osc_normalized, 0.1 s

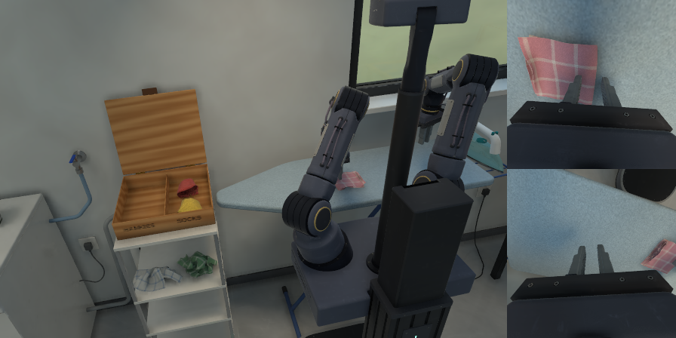R 420 -398 1042, 1 0 -100, -34 94 0, 20. L 458 -51 909, -1 -6 -100, 4 100 -6, 34. Base. Camera -699 456 1745, 84 -13 -53, -19 -98 -7

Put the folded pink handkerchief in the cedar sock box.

[0.000, 0.000, 0.000, 0.000, 0.000, 0.000, 0.64, 0.000, 0.001, -0.005, 0.000, 0.000, 0.000, 0.38, 0.000, 0.000, 0.000]
